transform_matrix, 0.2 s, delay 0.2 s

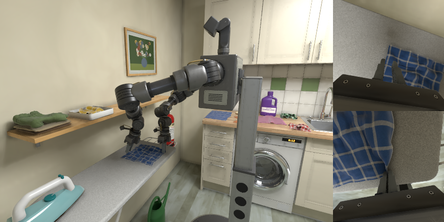R 403 67 894, 1 7 -100, 2 -100 -7, 2. L 559 256 950, 38 5 -92, 11 -99 -1, 20. Base. Camera -136 1072 1451, 44 -87 -23, -89 -45 -1
right matrix: 1.000 0.020 0.014 0.403 0.019 -0.997 0.073 0.067 0.016 -0.073 -0.997 0.894; gripper: 0.002
left matrix: 0.917 0.111 0.383 0.559 0.100 -0.994 0.048 0.256 0.386 -0.006 -0.922 0.950; gripper: 0.020
base: 0.000 0.000 0.000

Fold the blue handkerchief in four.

right matrix: 1.000 0.019 0.015 0.403 0.018 -0.997 0.073 0.067 0.016 -0.073 -0.997 0.894; gripper: 0.000
left matrix: 0.966 0.078 0.247 0.495 0.074 -0.997 0.022 0.252 0.248 -0.003 -0.969 0.961; gripper: 0.030
